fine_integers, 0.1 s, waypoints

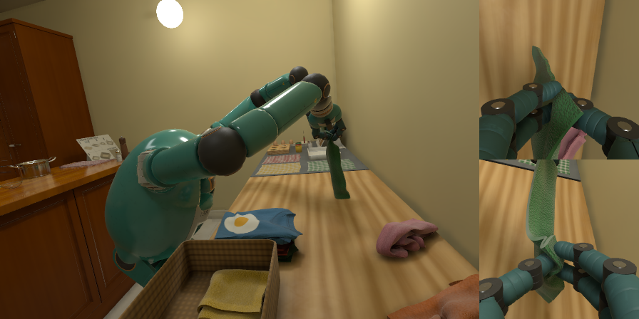R 601 -29 1045, 23 77 -60, 95 -3 32, 0, tips 0 -12 145, 12 3 146, -12 3 147. L 600 161 1039, 36 -2 -93, 93 0 36, 0, tips 0 7 146, 12 -6 148, -12 -5 147. Base. Camera 512 -887 1156, -24 95 -18, 97 22 -12
60142,-2910,104548,-16668,-18866,-11374,0,0,-1202,14489,1151,315,14625,-1152,279,14681,59981,16149,103860,20176,20001,3532,0,0,716,14610,1152,-569,14784,-1151,-519,14703,0,0,0

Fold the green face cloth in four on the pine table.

60143,-2936,104281,-16588,-18864,-11406,0,0,332,13776,1151,-831,14051,-1151,-1008,14036,59892,16151,103784,20247,19968,3750,0,0,-1095,13677,1151,976,14026,-1152,877,14047,12,-5,7
